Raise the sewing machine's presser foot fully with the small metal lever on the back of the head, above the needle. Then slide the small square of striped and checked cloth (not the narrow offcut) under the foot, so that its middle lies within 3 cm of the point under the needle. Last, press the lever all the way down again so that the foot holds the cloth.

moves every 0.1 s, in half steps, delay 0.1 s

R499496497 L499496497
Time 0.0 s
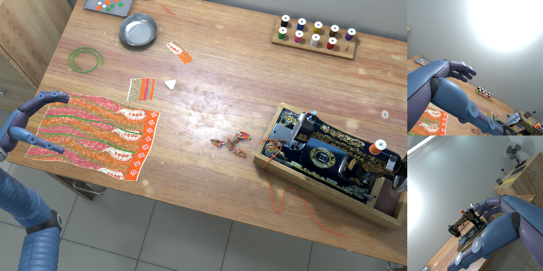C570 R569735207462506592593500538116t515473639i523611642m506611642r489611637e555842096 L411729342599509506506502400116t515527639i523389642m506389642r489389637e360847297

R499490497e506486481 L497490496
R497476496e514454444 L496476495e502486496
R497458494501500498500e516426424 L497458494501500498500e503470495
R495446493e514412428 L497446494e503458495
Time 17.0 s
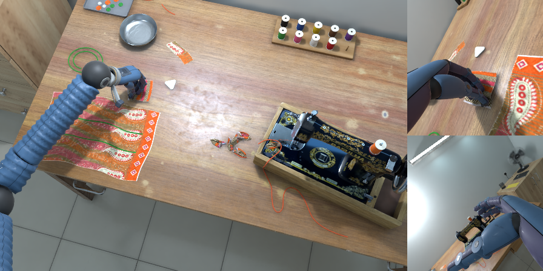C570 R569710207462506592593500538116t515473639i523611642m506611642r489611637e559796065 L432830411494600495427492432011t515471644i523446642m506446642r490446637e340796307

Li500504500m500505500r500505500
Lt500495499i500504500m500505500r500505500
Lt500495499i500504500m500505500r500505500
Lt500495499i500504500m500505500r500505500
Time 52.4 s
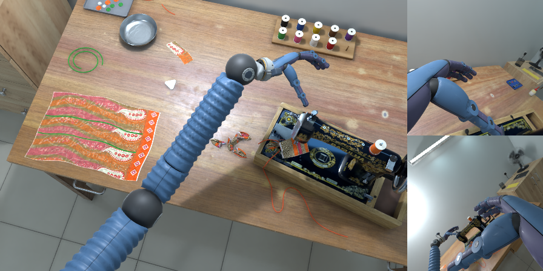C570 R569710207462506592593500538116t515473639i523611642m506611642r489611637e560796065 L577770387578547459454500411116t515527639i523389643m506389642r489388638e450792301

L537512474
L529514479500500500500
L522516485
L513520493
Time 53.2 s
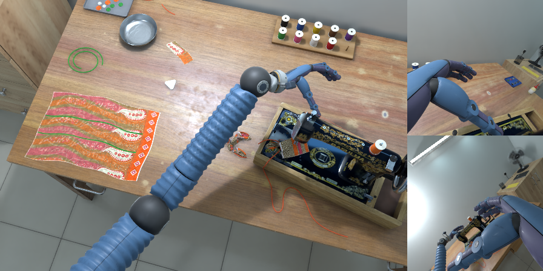C570 R569710207462506592593500538116t515473639i523611642m506611642r489611637e560796065 L587780382578547459453500412116t515527639i523389643m506389642r489388638e455793297

L496526498
L496520495
L495512493
L497504494
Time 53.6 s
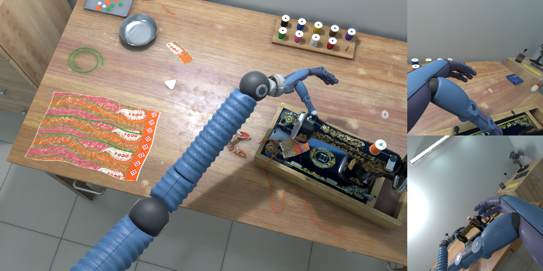C570 R569710207462506592593500538116t515473639i523611642m506611642r489611637e560796065 L586786382578547459453500412116t515527639i523389643m506389642r489388638e454796296

hold
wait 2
L495494502t498502499
L490490506
L483484514
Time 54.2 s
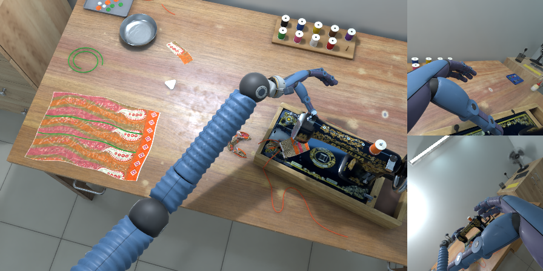C570 R569710207462506592593500538116t515473639i523611642m506611642r489611637e560796065 L586786382578547459454500411116t516526639i523389643m506389642r489388638e454797295

L477480522t497502499
L465478527t498502499
L456476526t501500500
L444478524
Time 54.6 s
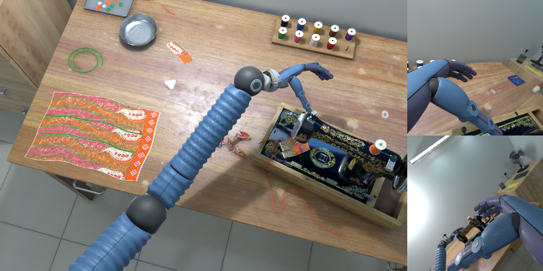C570 R569710207462506592593500538116t515473639i523611642m506611642r489611637e560796065 L581784387578547459454500411116t514528638i523389643m506389642r489388638e452795298

L432482520
L422486510
L417488498
L416488486
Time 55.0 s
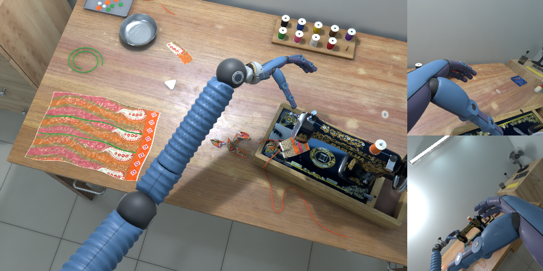C570 R569710207462506592593500538116t515473639i523611642m506611642r489611637e560796065 L568781391578547459454500411116t515528638i523389643m506389642r489388638e443799301

L418488471
L420488459
L422488451
L431488451
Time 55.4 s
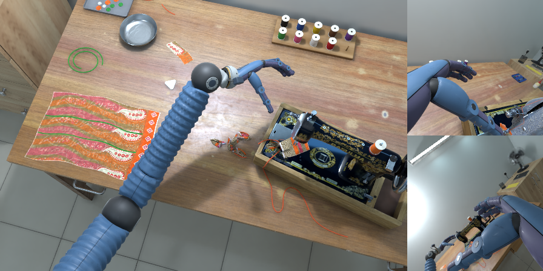C570 R569710207462506592593500538116t515473639i523611642m506611642r489611637e560796065 L550779386578547460454500411116t515528638i523389643m506389642r489388638e430810299

L442490460
L459492471
L473494479
hold
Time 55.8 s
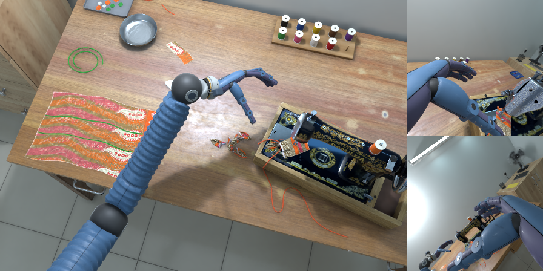C570 R569710207462506592593500538116t515473639i523611642m506611642r489611637e560796065 L538778377578547460454500411116t515528638i523389643m506389642r489388638e420819296

L496496495
hold
hold
hold
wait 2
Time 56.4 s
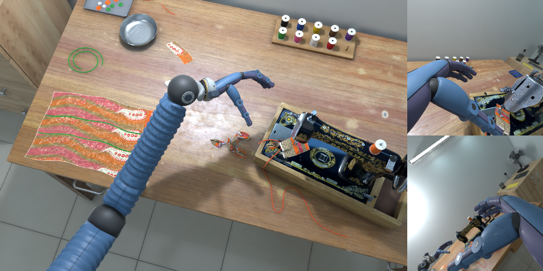C570 R569710207462506592593500538116t515473639i523611642m506611642r489611637e560796065 L536778376578547459453500411116t515528638i523389643m506389642r489388638e418819296

L502496496
hold
hold
hold
hold
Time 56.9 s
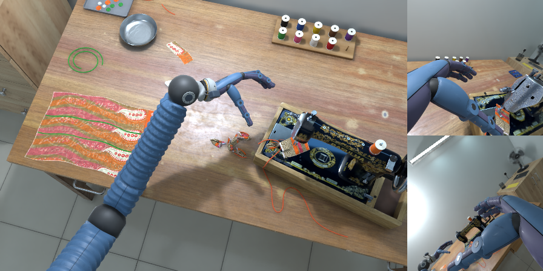C570 R569710207462506592593500538116t515473639i523611642m506611642r489612637e560796065 L537778376578547459453500412116t515528638i523389643m506389642r489388638e419819296

hold
hold
hold
hold
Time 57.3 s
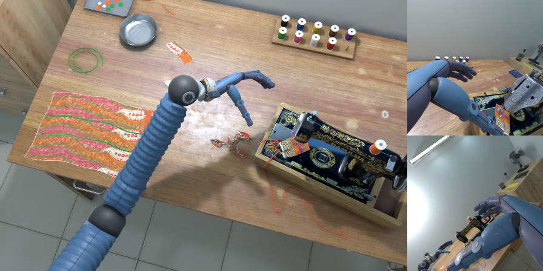C570 R569710207462506592593500538116t515473639i523611642m506611642r489611637e560796065 L537778376578547459453500412116t515528638i523389643m506389642r489388638e419819296

hold
hold
hold
hold
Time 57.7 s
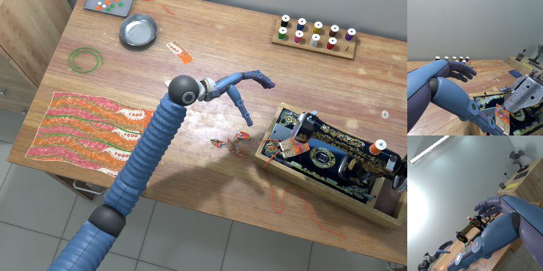C570 R569710207462506592593500538116t515473639i523611642m506611642r489611637e560796065 L537778376578547459453500412116t515528638i523389643m506389642r489388638e419819296

done
